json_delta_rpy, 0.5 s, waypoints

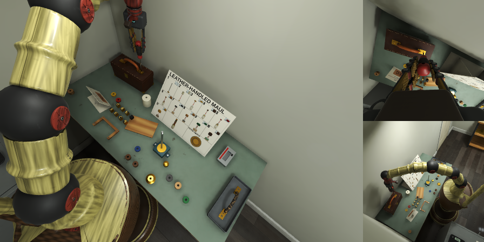R 773 34 297, 0 0 -100, 0 -100 0, 31. Base. Camera 54 -276 886, 50 0 -87, 20 -97 12

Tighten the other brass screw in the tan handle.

{"arm": {"position": {"x": -1.1, "y": -1.9, "z": -1.9}, "rotation": {"roll": 0.0, "pitch": 0.3, "yaw": -66.3}, "grip": 0.16}}
